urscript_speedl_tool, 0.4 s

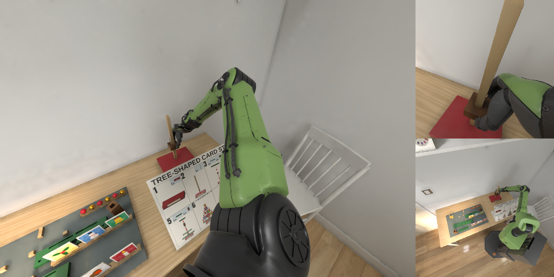R -185 513 596, -26 95 -19, -55 1 83, 45, tips 15 16 124, 24 76 125, 6 76 126, -11 43 56. Base. Head -60 39. Camera 658, 0 63 78, 100 0 0

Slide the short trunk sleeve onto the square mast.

speedl(in_tool([-0.031, -0.001, 0.092, 0.00, 0.00, 0.00]), a=5)
rq_move(176)
set_thumb([0.000, 0.000, 0.000])
set_index([0.000, 0.000, 0.000])
set_middle([0.000, 0.000, 0.000])
set_ring([0.000, 0.000, 0.000])
set_base([0.000, 0.000, 0.000])
set_head([0.00, 0.00])
